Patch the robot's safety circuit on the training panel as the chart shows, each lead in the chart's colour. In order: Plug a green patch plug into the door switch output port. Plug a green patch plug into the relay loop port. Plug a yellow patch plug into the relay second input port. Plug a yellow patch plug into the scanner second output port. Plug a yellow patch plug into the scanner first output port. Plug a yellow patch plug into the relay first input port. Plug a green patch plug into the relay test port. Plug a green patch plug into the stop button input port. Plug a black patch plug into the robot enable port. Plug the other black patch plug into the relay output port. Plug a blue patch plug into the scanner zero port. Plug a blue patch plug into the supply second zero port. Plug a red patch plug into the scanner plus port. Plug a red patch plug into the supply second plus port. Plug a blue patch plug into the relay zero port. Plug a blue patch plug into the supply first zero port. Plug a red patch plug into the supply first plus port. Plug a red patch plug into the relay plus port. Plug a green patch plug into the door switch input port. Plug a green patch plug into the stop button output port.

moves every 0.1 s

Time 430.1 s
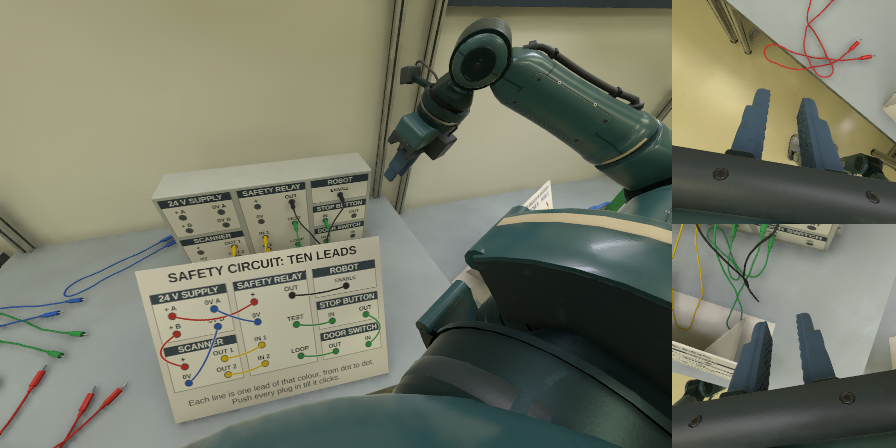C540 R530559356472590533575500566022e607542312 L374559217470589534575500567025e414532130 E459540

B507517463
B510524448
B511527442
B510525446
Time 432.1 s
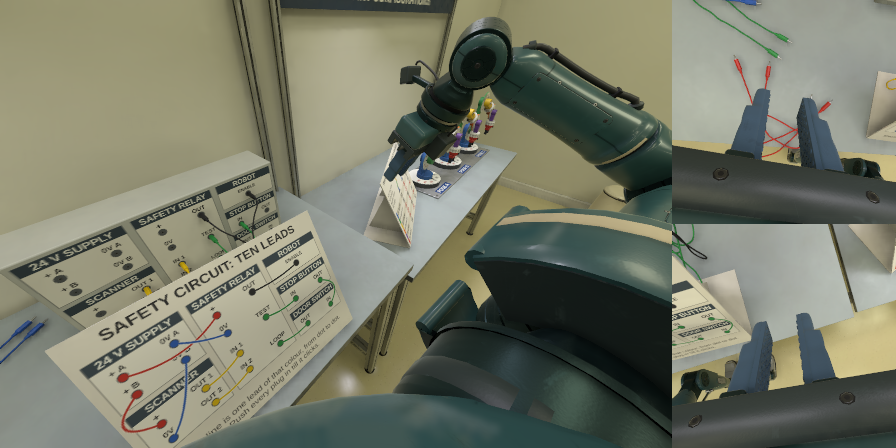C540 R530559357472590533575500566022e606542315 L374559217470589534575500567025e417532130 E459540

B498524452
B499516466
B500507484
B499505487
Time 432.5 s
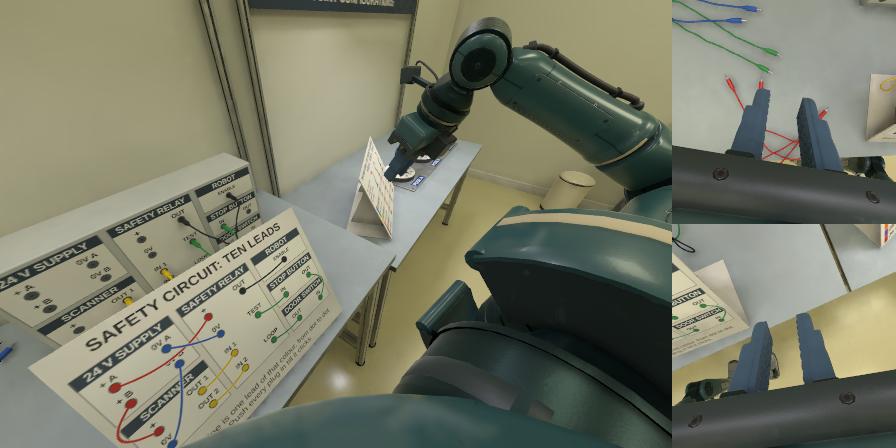C540 R530559356472590533575500566022e607542312 L374559217470589534575500567025e414532130 E459540

B496512475
B493521456
B492527445
B492527444
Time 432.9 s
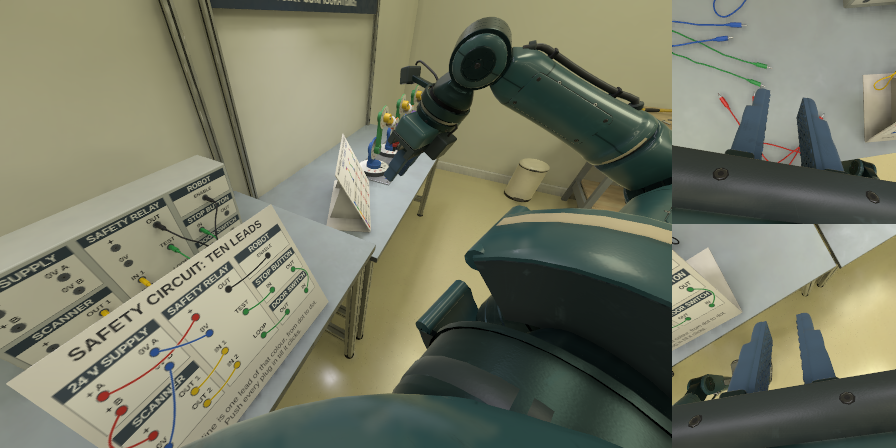C540 R530559357472590533575500566022e606542316 L374559217470589534575500567025e416532130 E459540

B493524451
B495516466
B498507485
hold
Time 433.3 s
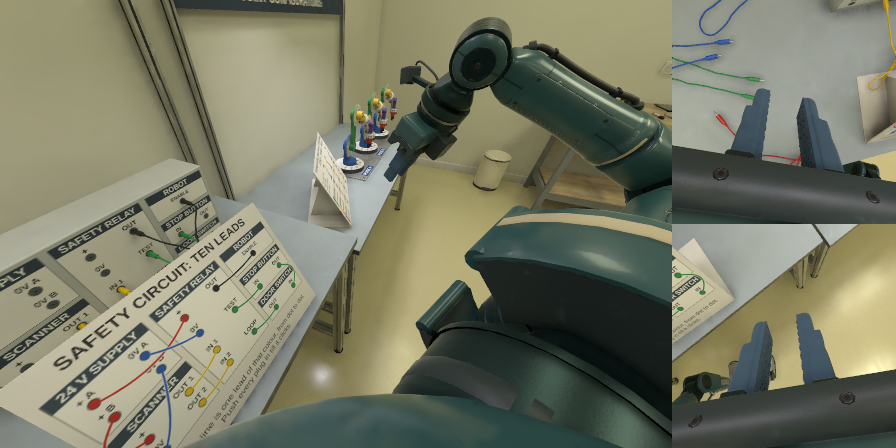C540 R530559357472590533575500566022e607542312 L374559217470589534575500567025e414532131 E459540

hold
hold
hold
hold
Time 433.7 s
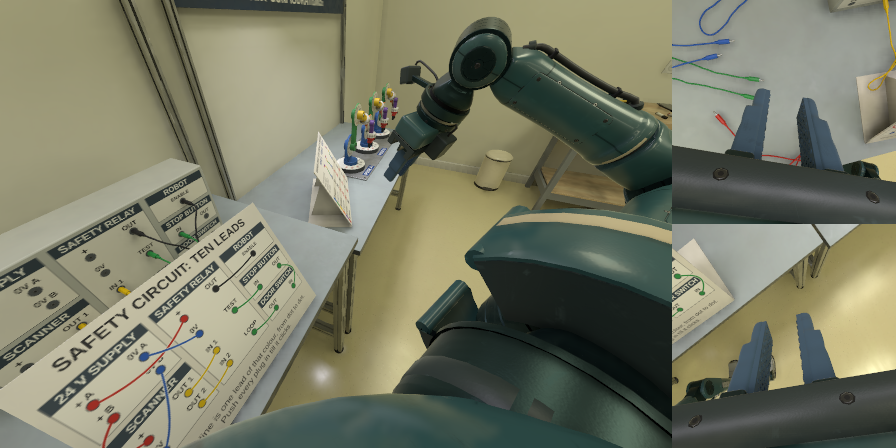C540 R530559356472590533575500566022e607542312 L374559217470589534575500567025e414532130 E459540

hold
hold
E507500
E528500
E559500
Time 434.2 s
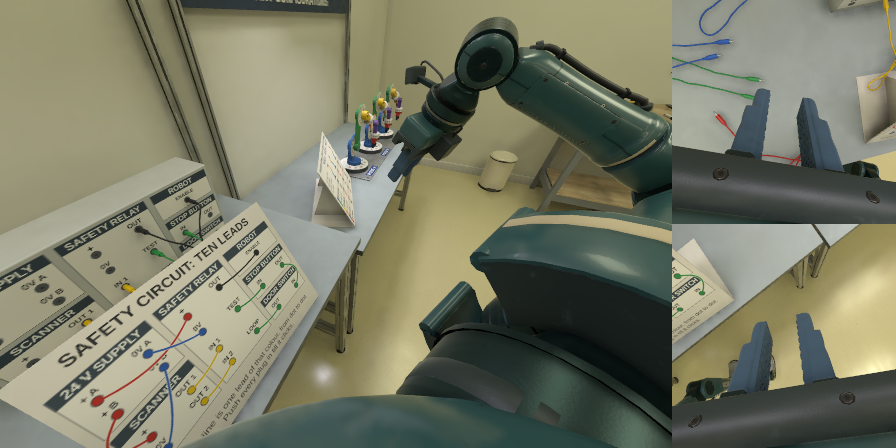C540 R534559355473590534577500563022e610542308 L373559221471589535577500564025e410532133 E461540

E592500
E621500
E640500
E647500
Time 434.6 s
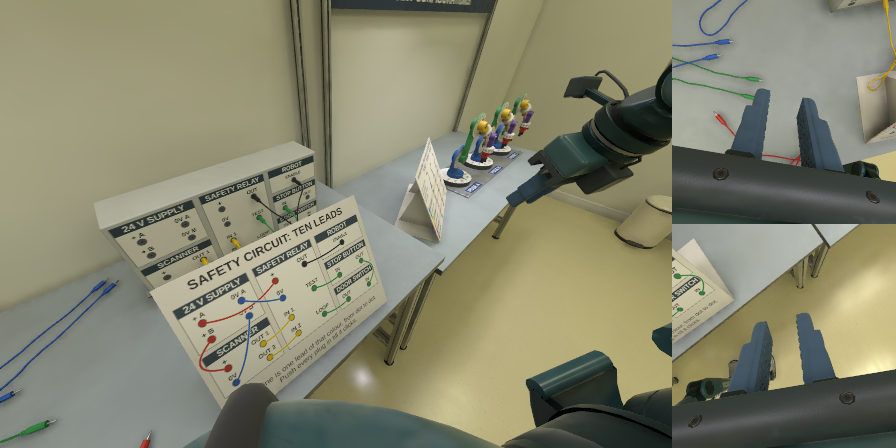C540 R587559328491590542597500523022e634542252 L383559279489589544597500524025e378532183 E487540

E643500
E626500
E600500
E564500
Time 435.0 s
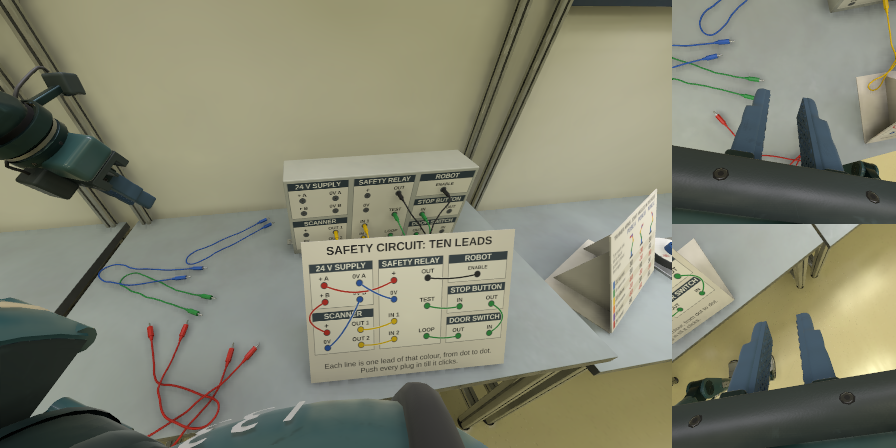C540 R627559267515590541594500467022e626542178 L429559334514589543595500468025e373532257 E520540

hold
hold
hold
hold
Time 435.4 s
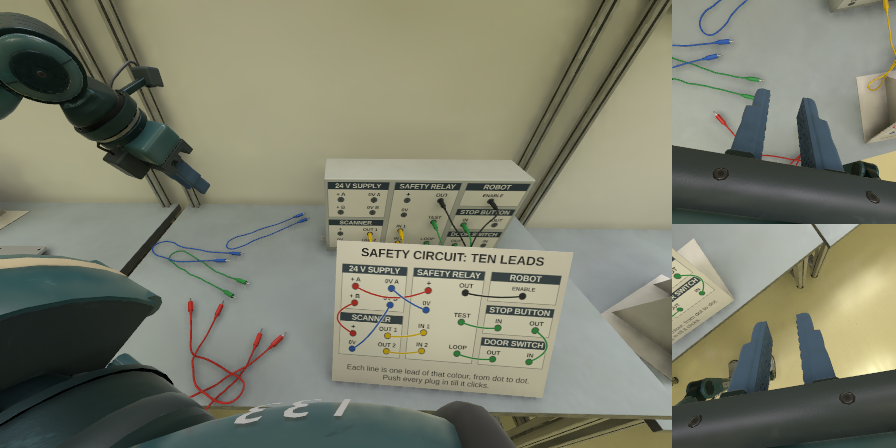C540 R631559253519590539590500456022e619542164 L441559342519589541590500457025e377532271 E526540

hold
hold
L496505501501502499500
L491511503503505498500
L482521506506509497500
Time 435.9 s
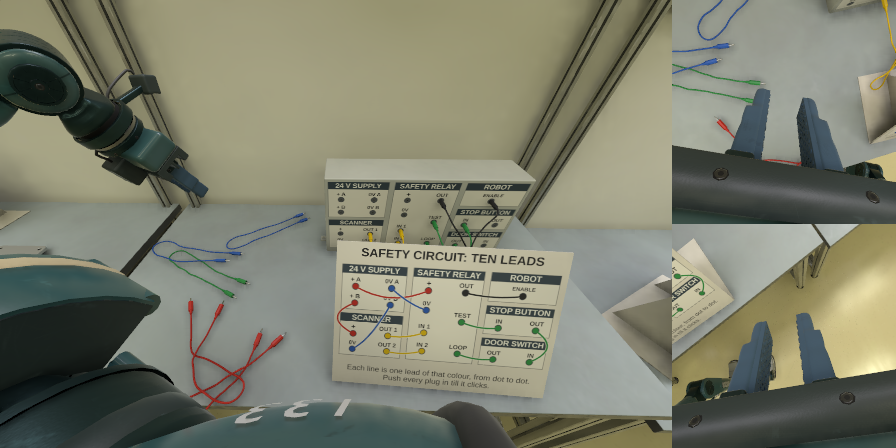C540 R631559253519590539590500456022e619542164 L439562343523587543588500453025e376531267 E526540

L474530509508513495500
L468538511510516493500
L465543513510519493500
L467547517508521494500e498523496
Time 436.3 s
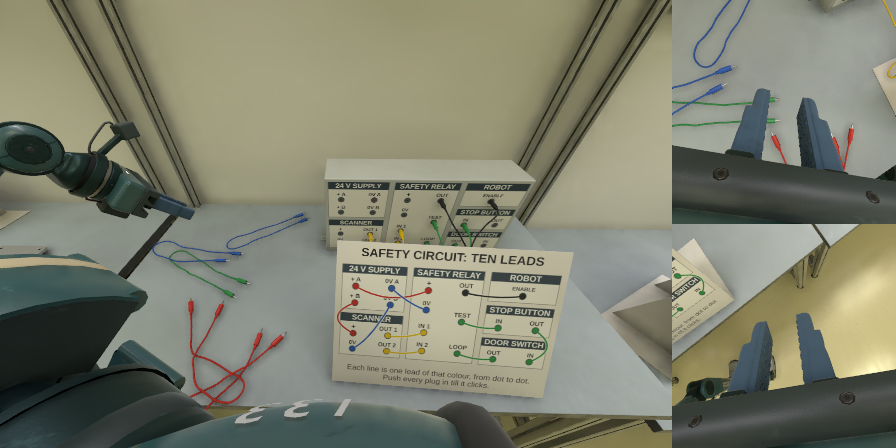C540 R631559253519590539590500456022e619542164 L425579348543578545574499432025e376534253 E526540

L472549522505522497500e497525518
L479550528501524501500e499519542
L484550532497526506500e503510560
L486550535496527509500
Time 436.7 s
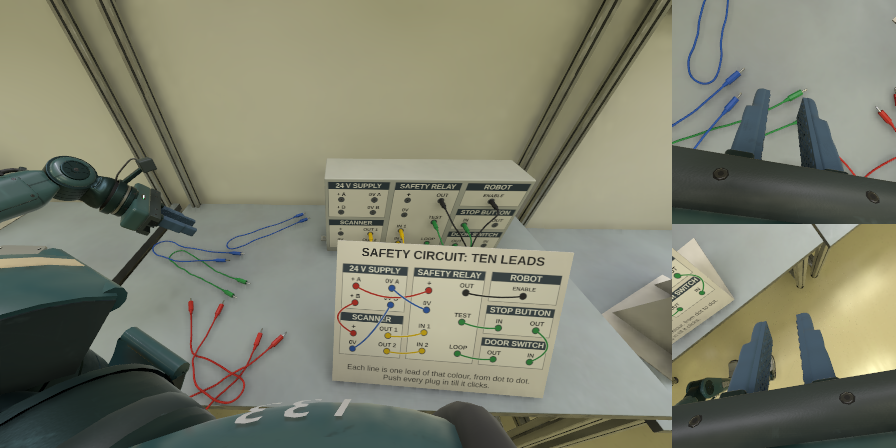C540 R631559253519590539590500456022e619542164 L416600360555579527545500410025e376542268 E526540

L486550536497528509500
L486549535498526509500
L487548532499523509500
L491543524500518508500
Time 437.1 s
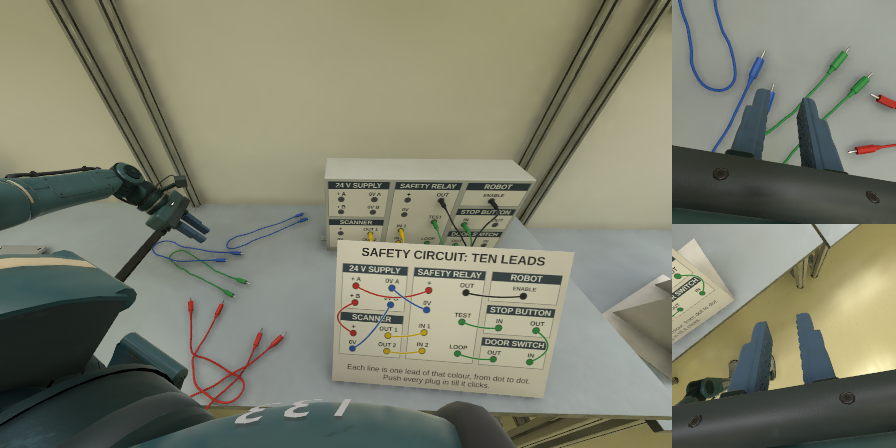C540 R631559253519590539590500456022e620542164 L410621374551586505510500400025e387545299 E526540

L494537516500512505500
L497526508500506503500
L499516502
L500507500
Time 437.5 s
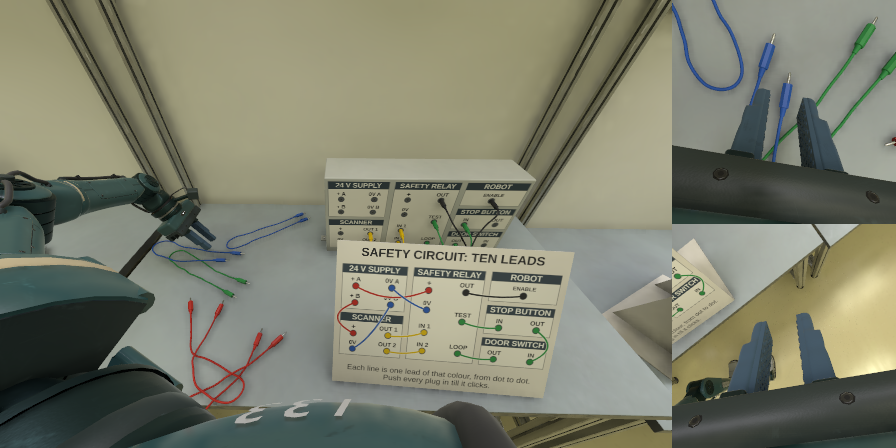C540 R631559253519590539590500456022e620542164 L408631377548588501501500400025e396550310 E526540

hold
hold
L501506500
L502514499
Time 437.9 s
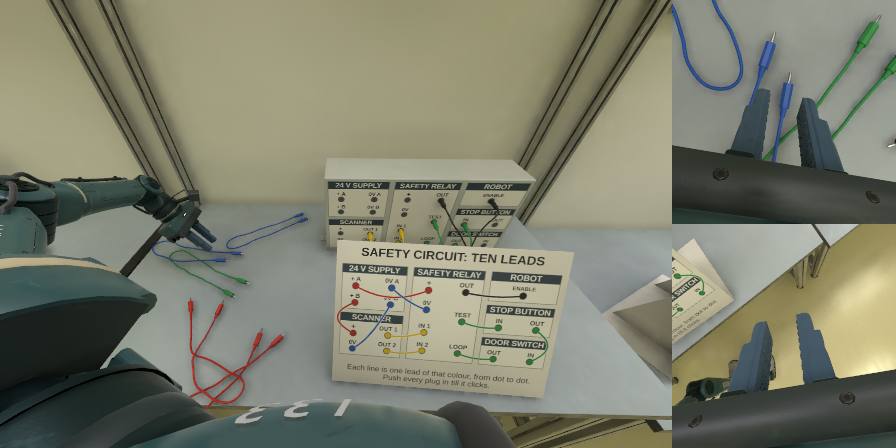C540 R631559253519590539590500456022e619542164 L409633377548588501502500400025e396550311 E526540

L505523498
L506528497
L505527497499500500500
L504522498
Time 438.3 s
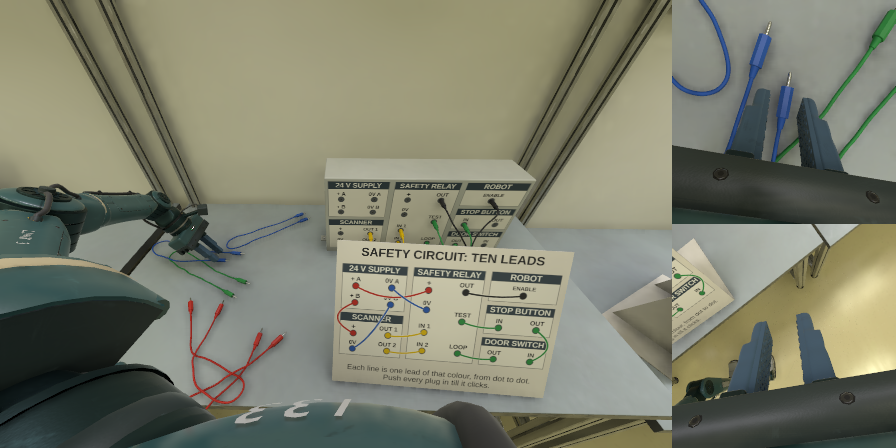C540 R631559253519590539590500456022e620542164 L411644376548588500502499400025e399555313 E526540

L503515499e505513500
L501510499
L500506499
hold
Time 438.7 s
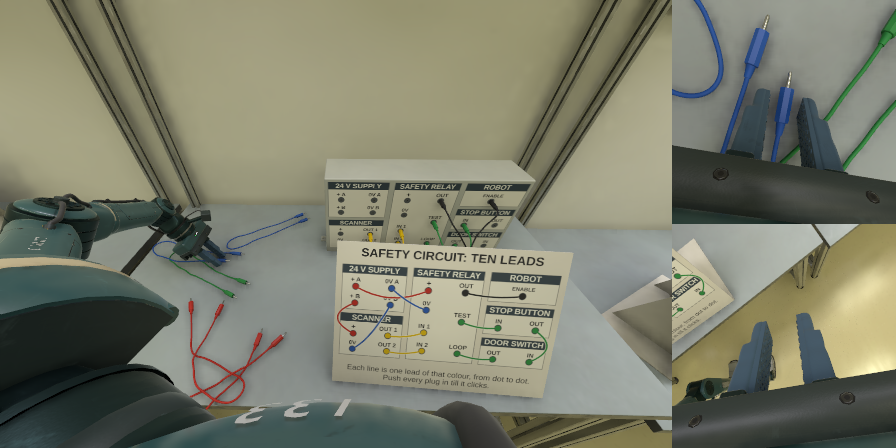C540 R630559253519590539590500456022e619542164 L411647376548588500502499400025e401560314 E526540

hold
L500502500500500500475
hold
hold
hold
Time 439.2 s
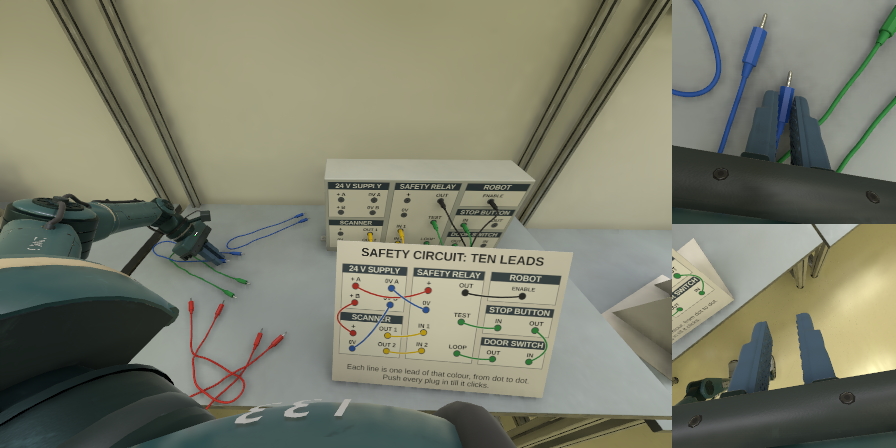C540 R630559253519590539590500456022e619542164 L411647376548588500502499400011e401560314 E526540

hold
hold
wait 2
L501498501
L501493501
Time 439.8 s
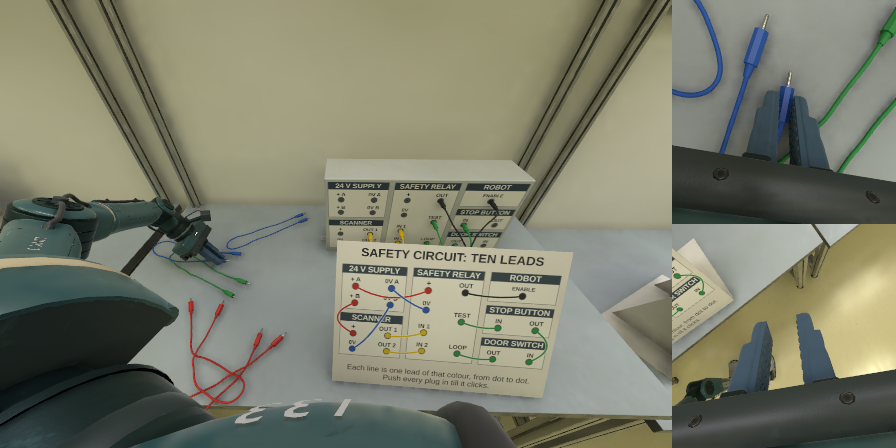C540 R631559253519590539590500456022e619542164 L411647376548588500502499400010e401560313 E526540

L505484500500498500500
L511478500499494500500
L522476500498488500500
L536478501497482499500
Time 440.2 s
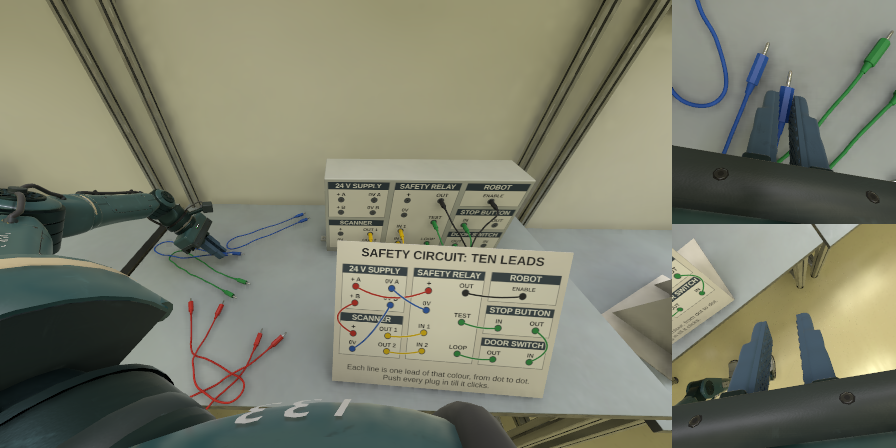C540 R631559253519590539590500456022e619542164 L416639376548588504511498401010e395553309 E526540

L549481501496476498500
L558485500495472497500
L560489499495471497500
L559491499495472496500
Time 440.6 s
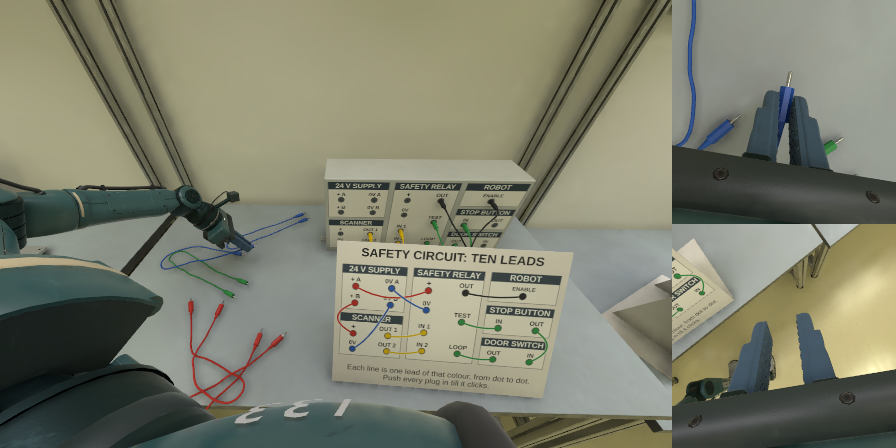C540 R631559253519590539590500456022e619542164 L439633376546587517547492412010e391548305 E526540

L555493497496475495500
L551496495497477495500
L548498495497478495500e511497514
L546498497498479495500e515498517
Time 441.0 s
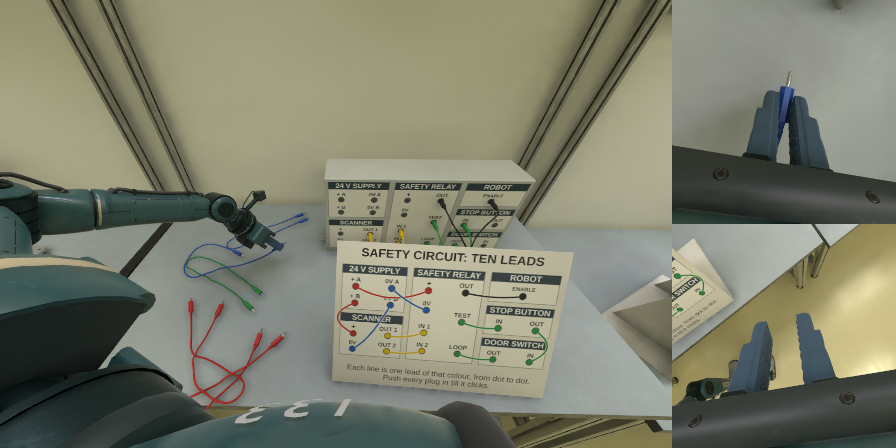C540 R631559253519590539590500456022e619542164 L462631375544585528574484434010e394548309 E526540

L545498498498479496500e517505517
L546499498498478496500e519513517
L548497500498476495500e524522518
L550497502499475495500e529526519
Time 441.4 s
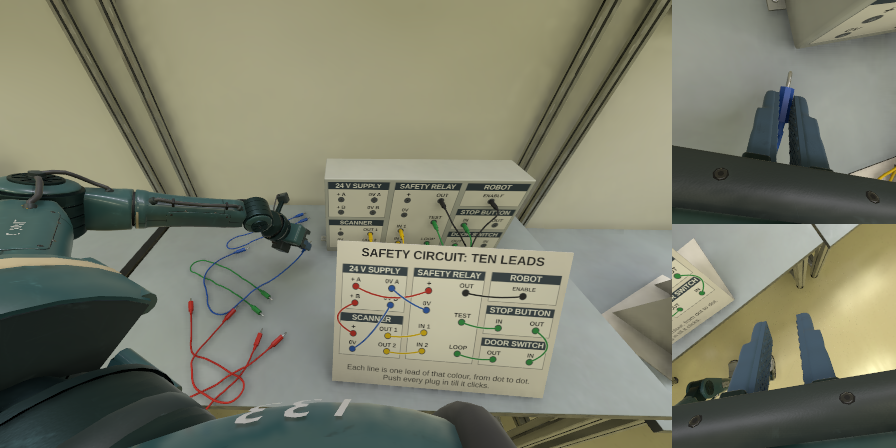C540 R631559253519590539590500456022e619542164 L483630374538584539589478461010e403553317 E526540

L550499503499474495500
L547502504499476495500
L536509504499481496500
L523517503500487497500
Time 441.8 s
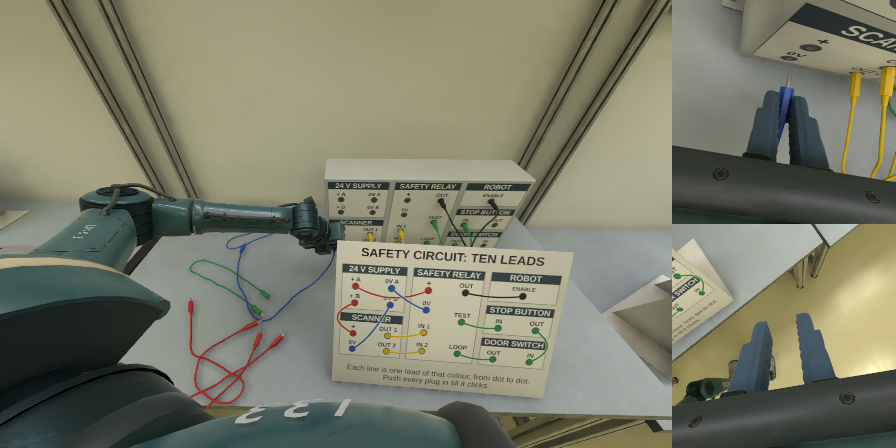C540 R630559253519590539590500456022e619542164 L502631375528583549596472493010e418563325 E526540

L511520503
L503521502
L500516501500500500500
L500510501
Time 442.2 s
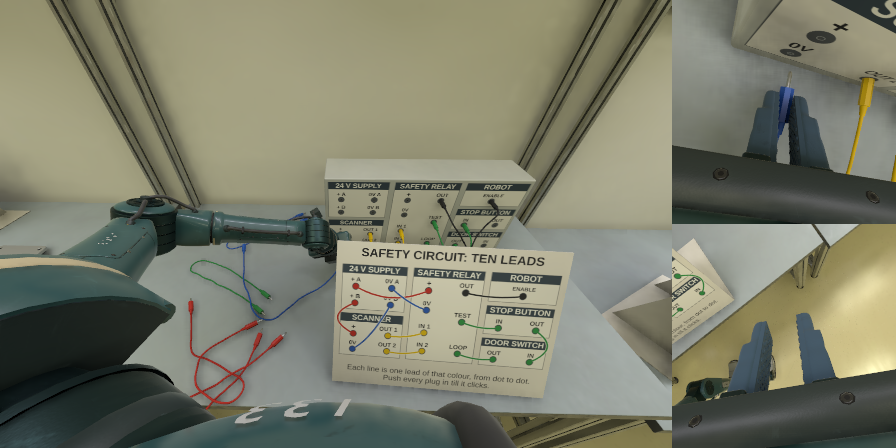C540 R631559253519590539590500456022e619542164 L505639376527582551595470498010e423568326 E526540

hold
hold
hold
L500500501
L500499503500499500500
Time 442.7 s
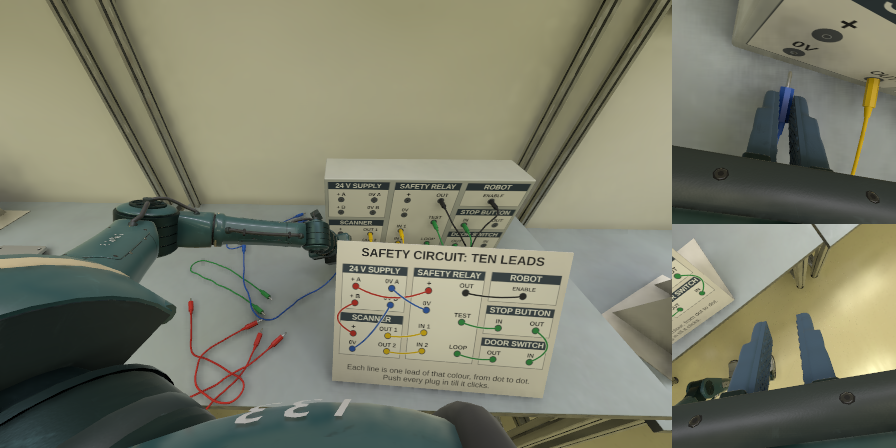C540 R631559253519590539590500456022e619542164 L505641376526582551596471498010e424569326 E526540

L500498505
L499498506500499500500
L499499506
L500499505
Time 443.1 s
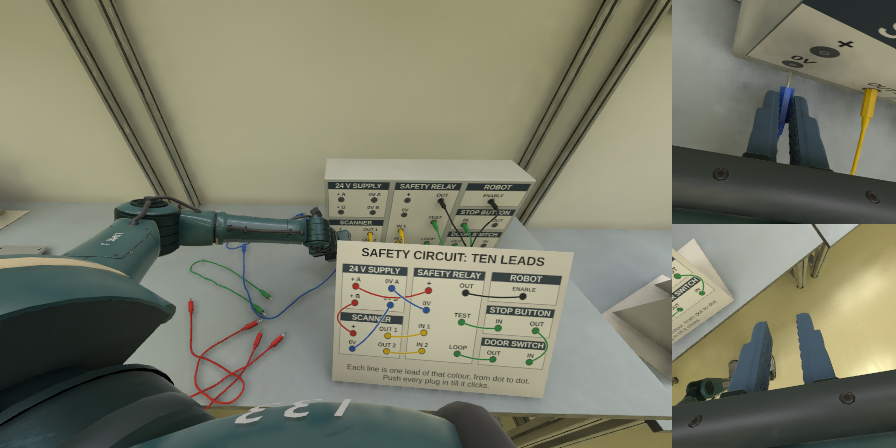C540 R631559253519590539590500456022e619542164 L504640379526582551596471499010e424568326 E526540

L501500505
L501500506
L500500506
L500499506
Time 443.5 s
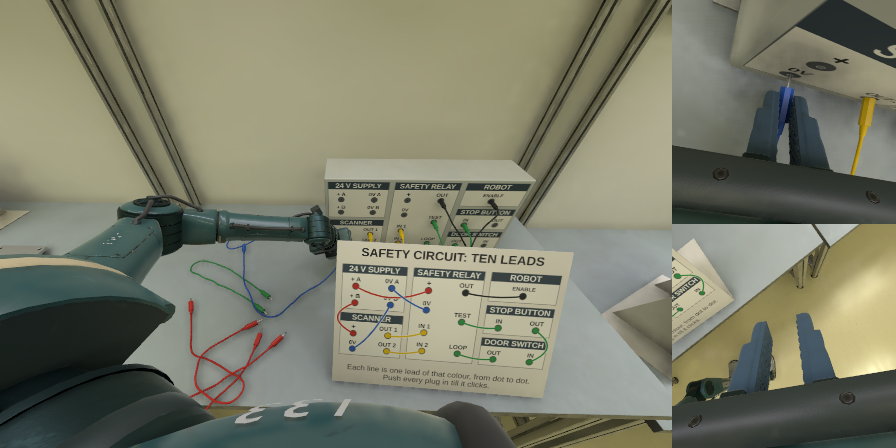C540 R631559253519590539590500456022e619542164 L504640381526582551596471499010e425568326 E526540

L500499507
L500499509
L500499509
L500499510e504496503
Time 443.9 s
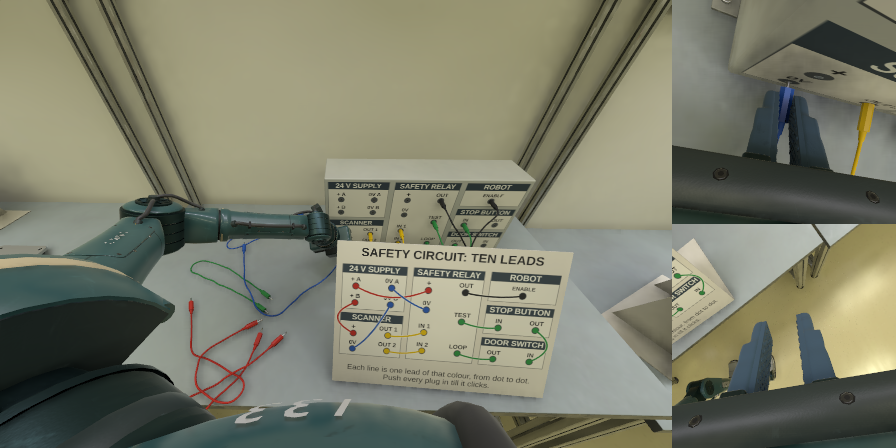C540 R631559253519590539590500456022e619542164 L505640383526583550596471499010e426568327 E526540

L500499511
L500498513
L500498512
hold
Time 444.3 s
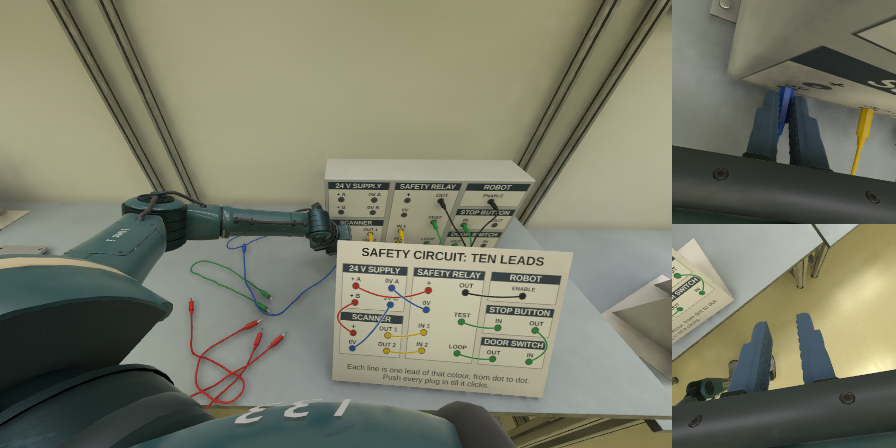C540 R631559253519590539590500456022e620542164 L505640384526583549596471499010e427567328 E526540

hold
hold
L500499505
L500499501502499500512
L500499500
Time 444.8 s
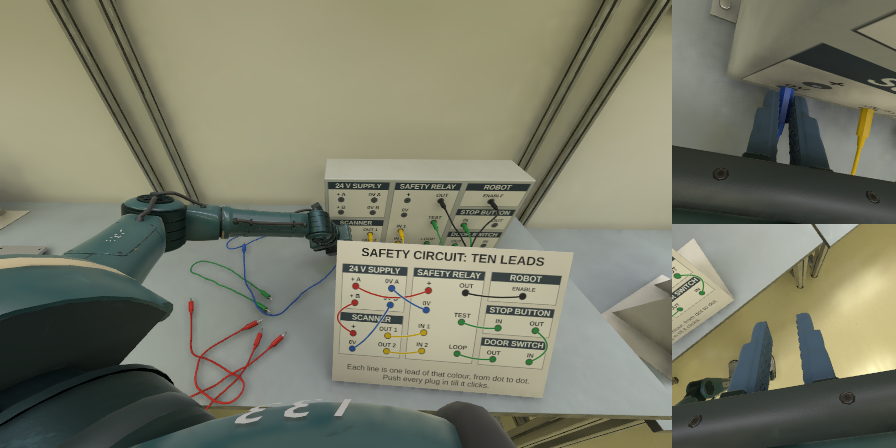C540 R631559253519590539590500456022e619542164 L504640384525583550596471499013e427567327 E526540

hold
hold
hold
hold
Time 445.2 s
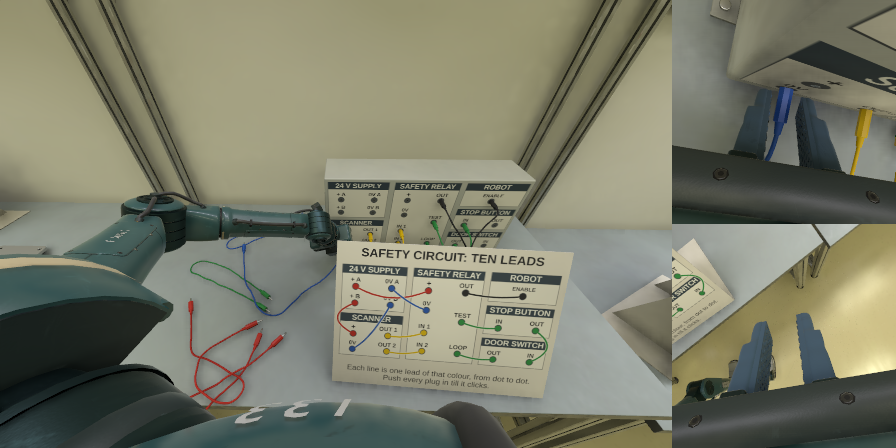C540 R631559253519590539590500456022e619542164 L505640384525582551596471500022e427567327 E526540

L499496498
L497491495
L494483492
L489477489
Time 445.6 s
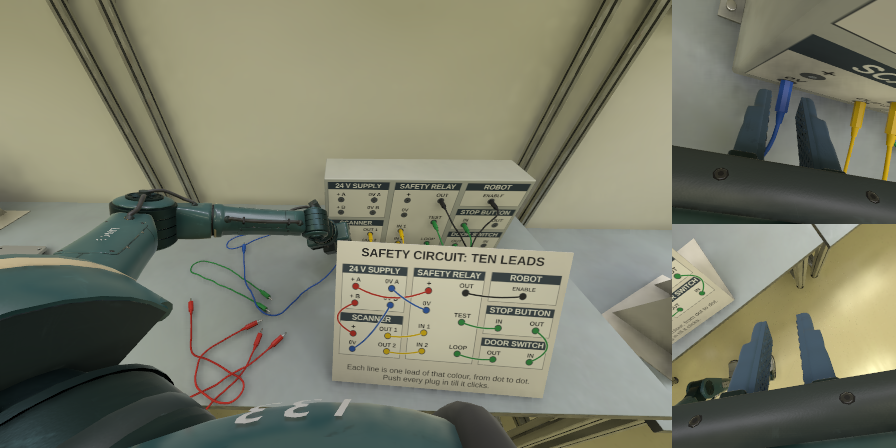C540 R631559253519590539590500456022e619542164 L503635381525582551596471499022e424566327 E526540

L478475485500498501500
L466477483499495503500
L453482486498494505500
L444488491498493506500
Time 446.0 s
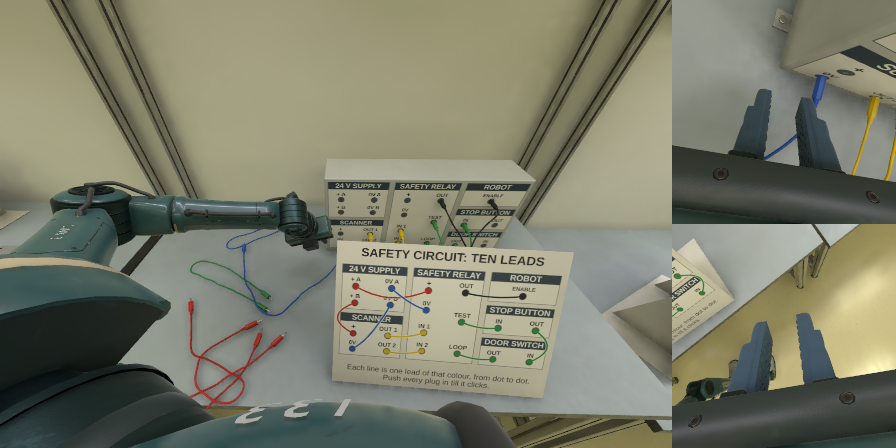C540 R631559253519590539590500456022e619542164 L486625375518584551597476506022e411560322 E526540

L438494498498493506500e466482479
L436497505498494507500e470482479
L436498513498495507500e475485480
L436500517498495508500
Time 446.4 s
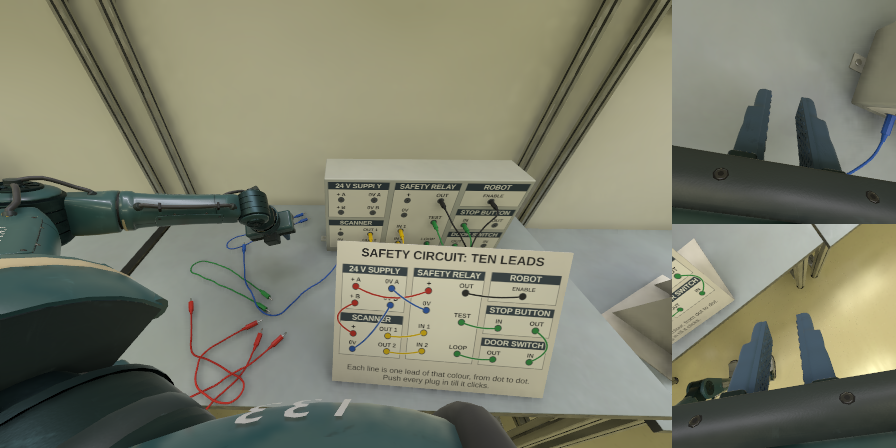C540 R631559253519590539590500456022e619542164 L459624378505586550598486515022e398552313 E526540

L436501519499495508500
L437501519499496508500
L444503516498496507500
L456506512498495505500
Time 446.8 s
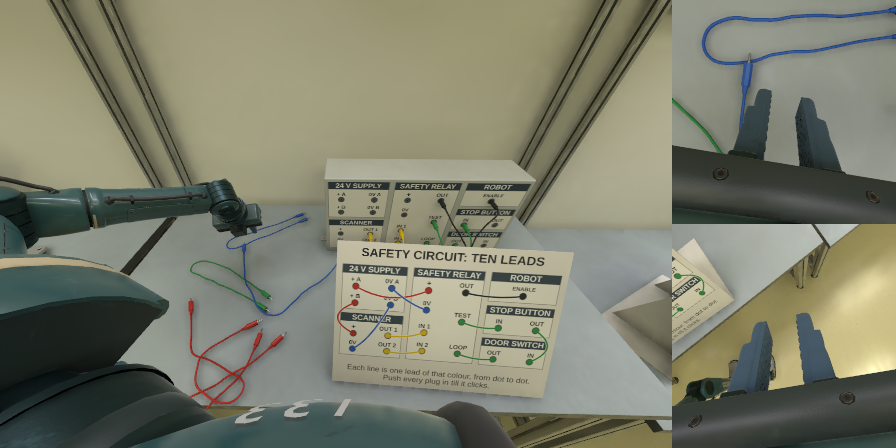C540 R631559253519590539590500456022e620542164 L434625385492587548598497522022e392549307 E526540

L472512507498496504500
L484515503499497503500
L494514501499498501500
L499511500
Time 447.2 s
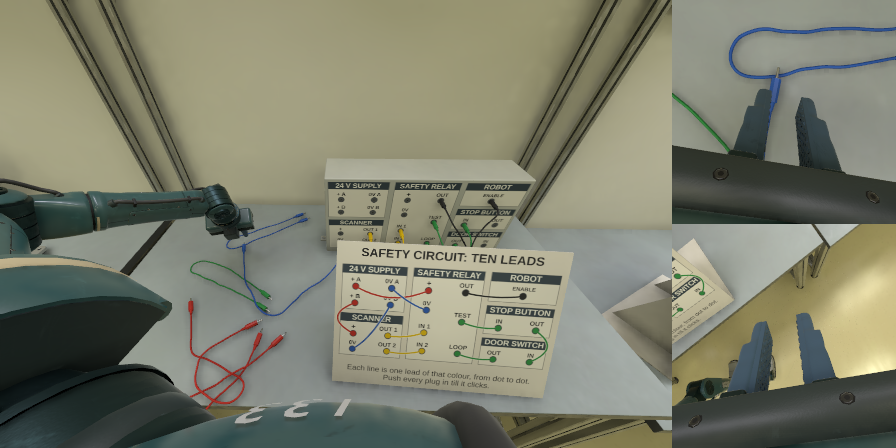C540 R631559253519590539590500456022e619542164 L428630386488588546597500525022e393550307 E526540

L501506500
hold
hold
hold
L499506501
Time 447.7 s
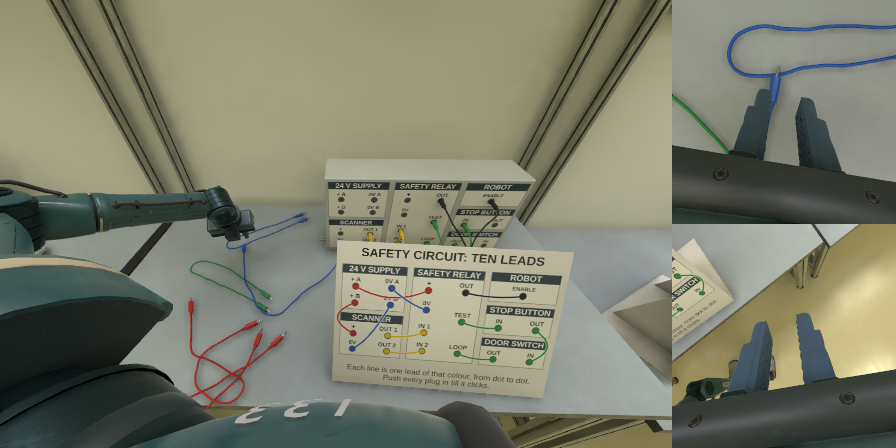C540 R631559253519590539590500456022e619542164 L428631386488588546597500526022e393551307 E526540

L498513503
L496522505
L495528506501499501500
L495527505
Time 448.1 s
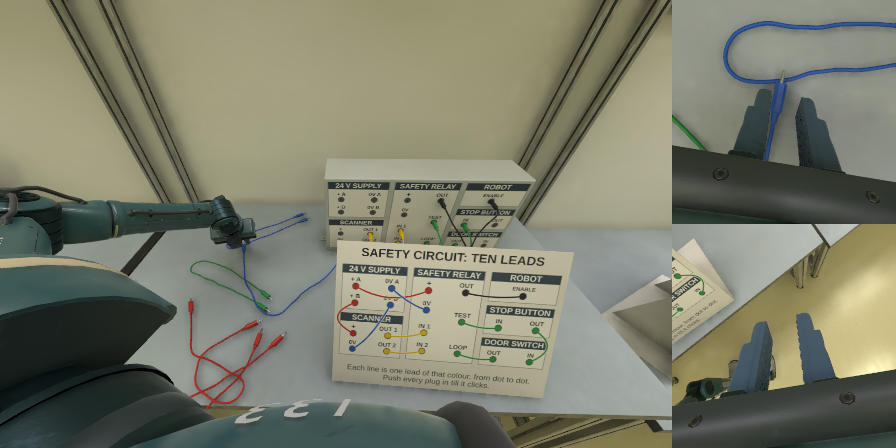C540 R631559253519590539590500456022e619542164 L426642388487588546596501526022e396554310 E526540

L496521503e507505506
L497514502
L500509502
L500506500
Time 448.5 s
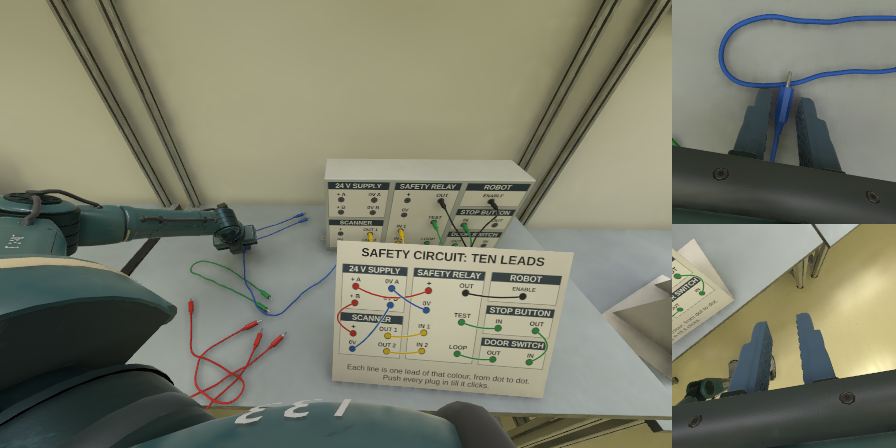C540 R631559253519590539590500456022e619542164 L425647389487588546596501526022e398557312 E526540

hold
hold
L500500500500500500478
hold
hold
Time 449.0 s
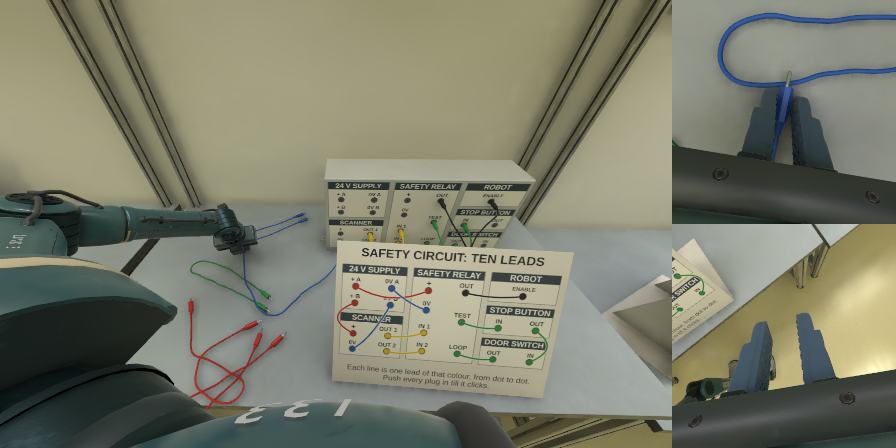C540 R631559253519590539590500456022e619542164 L425647389487587547596500526012e398557312 E526540

hold
hold
hold
L499496500
L500491500
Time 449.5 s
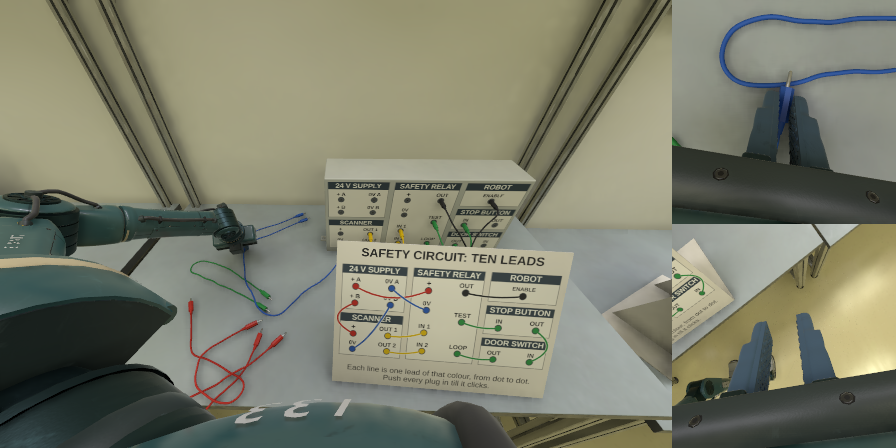C540 R631559253519590539590500456022e619542164 L425646389487587547596500526010e398557312 E526540

L504482498
L510476494500501500500
L521472488501502500500
L532471483501503500500
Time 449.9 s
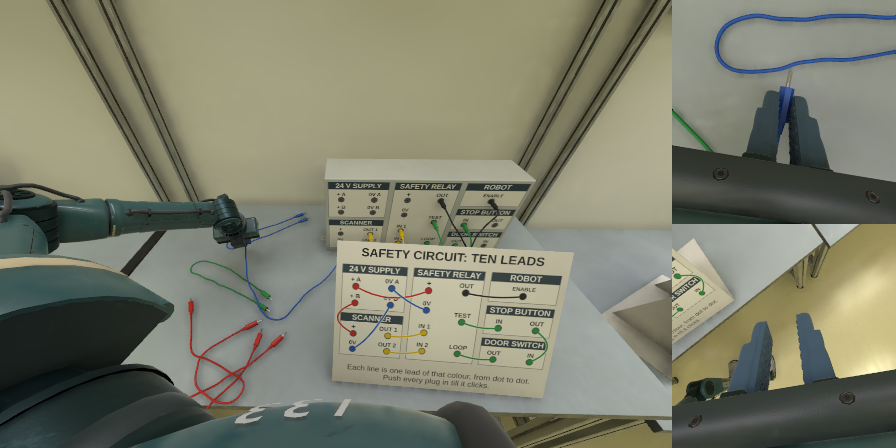C540 R631559253519590539590500456022e619542164 L432636386488587548597500524010e395553309 E526540

L544474481
L553478481
L559482485500498500500e522505521
L561483490500496500500e532506528
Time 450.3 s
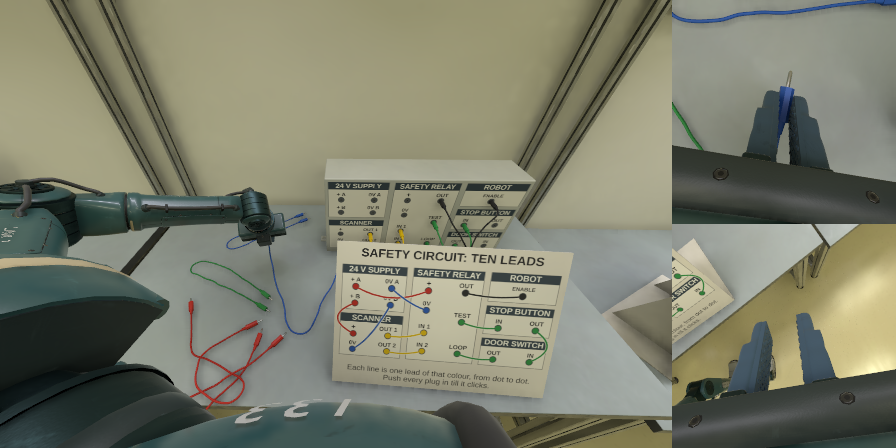C540 R631559253519590539590500456022e619542164 L455627379488587548597500525010e399554314 E526540

L563484494499494500500
L563486495498493500500
L563486496498493499500
L564485497498493499500
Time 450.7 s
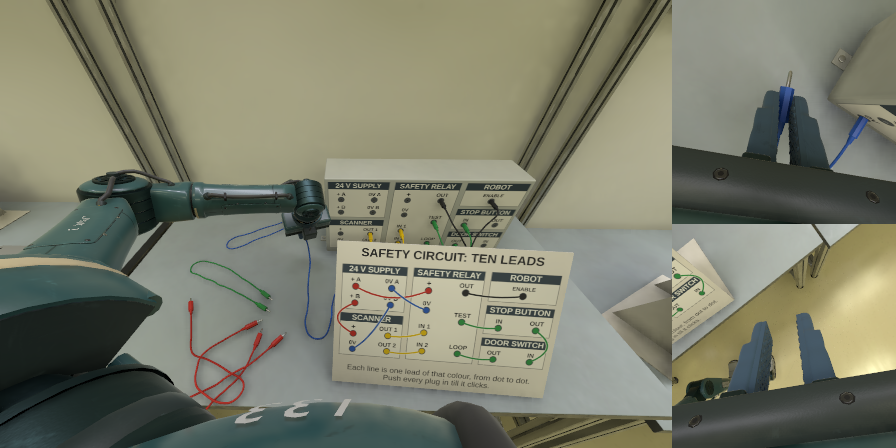C540 R631559253519590539590500456022e619542164 L482620377483588544594500535010e419557326 E526540

L563482497e555500521
L561480497500500500500e552495516
L559474498501507500500e545492511
L557469498501515500500e540489508
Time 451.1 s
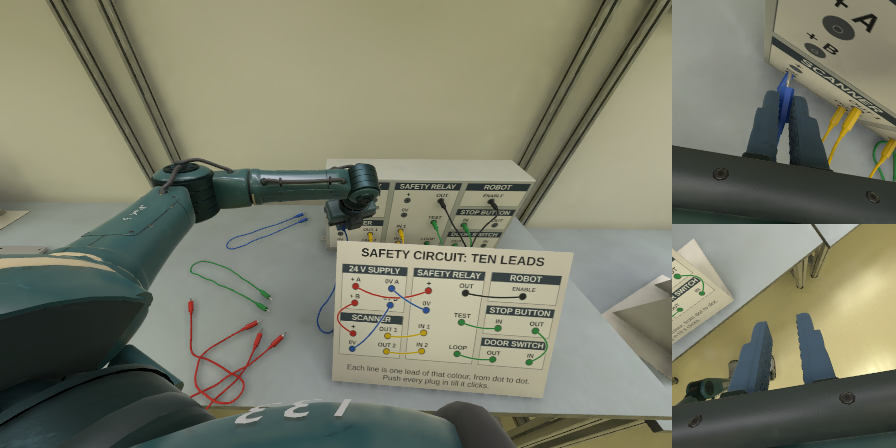C540 R630559253519590539590500456022e619542164 L508611376485588545595500531010e441556334 E526540

L551468499502521500500e529487505
L544472499503523500500e520487503
L533486500503519500500
L522501501502513500500
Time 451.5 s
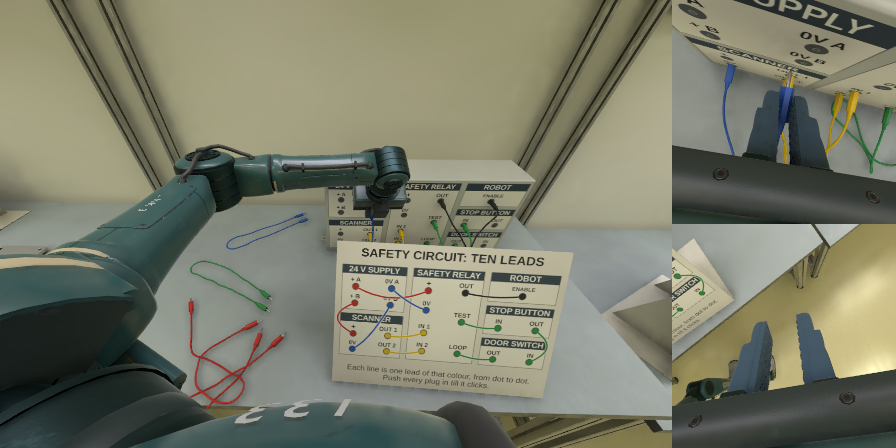C540 R631559253519590539590500456022e619542164 L525602376499587550600500502010e451552335 E526540

L511513502
L503519502500502500500
L500517501
L500510501
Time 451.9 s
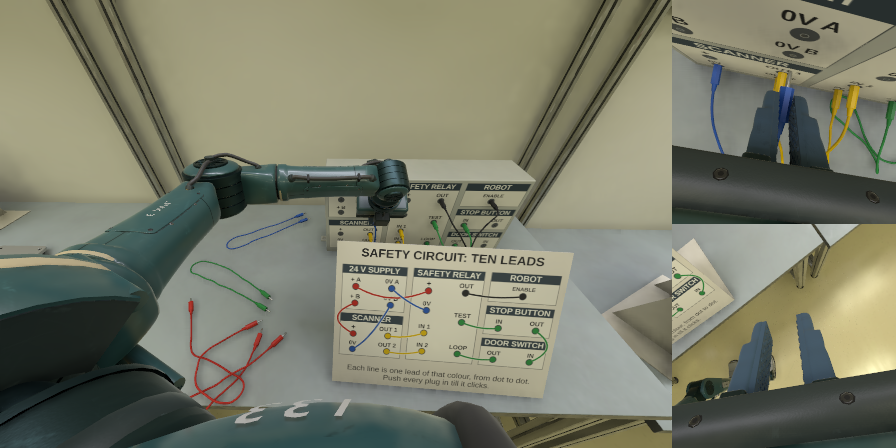C540 R631559253519590539590500456022e619542164 L527608376501586550600500498010e453555335 E526540

L500505500
L500502500
hold
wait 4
L500499503
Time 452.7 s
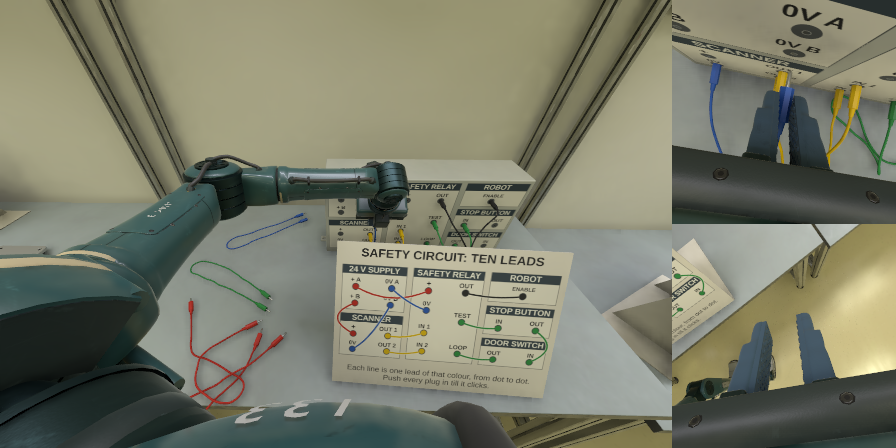C540 R631559253519590539590500456022e619542164 L527609376501586550600500498010e453556335 E526540

L500499505
L500500506
L500500506
L500500506
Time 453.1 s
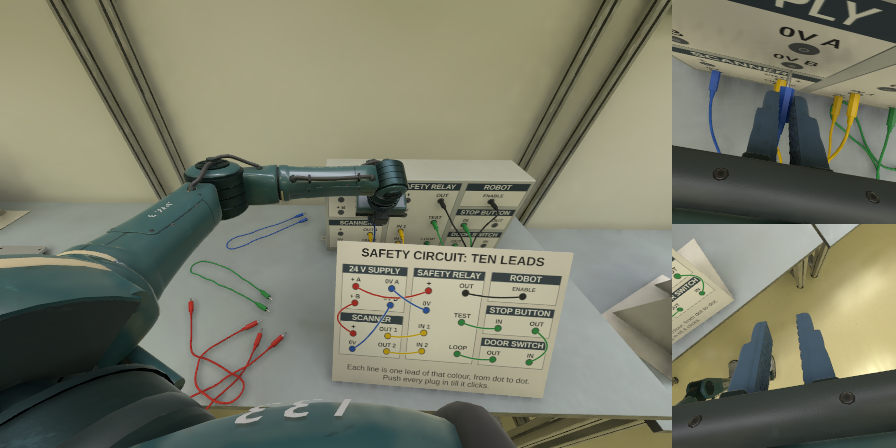C540 R631559253519590539590500456022e619542164 L527609379501586550600500498010e453555335 E526540

L500500506
L501500505
L500500505
L500499506
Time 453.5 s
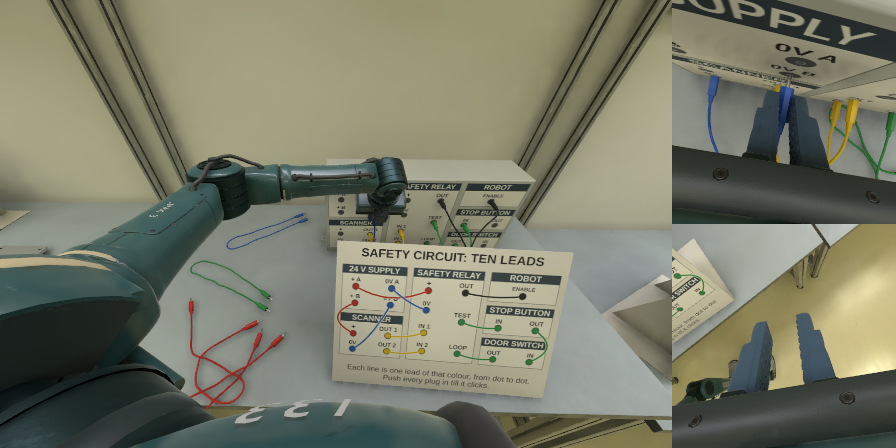C540 R631559253519590539590500456022e619542164 L527609381501587550600500498010e454555335 E526540

L500499508
L500499509
L500499509
L500499510
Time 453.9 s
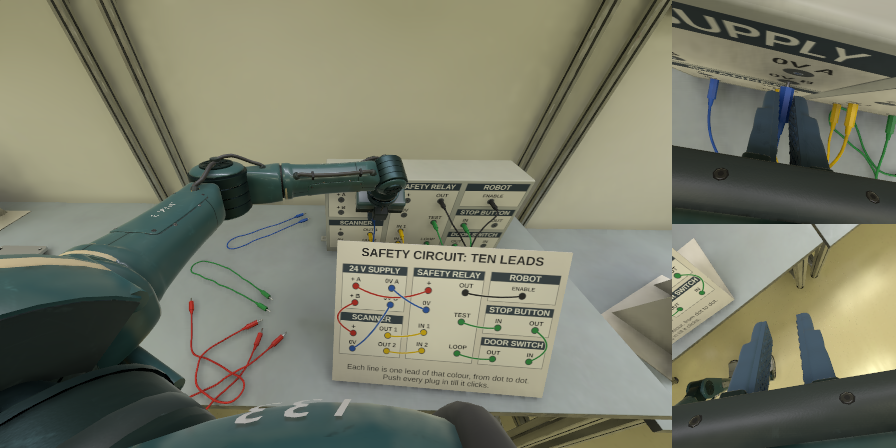C540 R631559253519590539590500456022e619542164 L527609383500587549600501498010e455555335 E526540

L500499512
L500499513
L500499511
L500499512
